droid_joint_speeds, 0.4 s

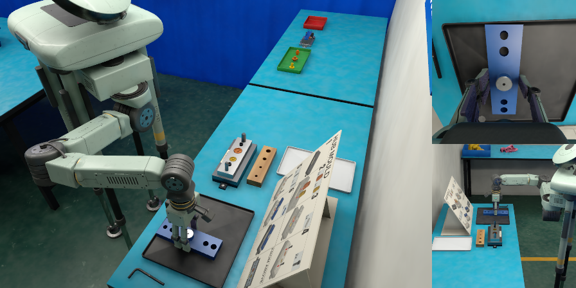R joints 72 102 -81 110 -76 94 18, 665 -119 830, 0 0 -100, -38 93 0, 56. Torso joints 543. Base. Camera 1137 -389 1620, -59 48 -65, 66 75 -4

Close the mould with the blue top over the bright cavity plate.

[0.00, 0.05, 0.06, -0.02, 0.06, 0.04, -0.01, 0.62, 0.000, 0.000, 0.000, 0.000]
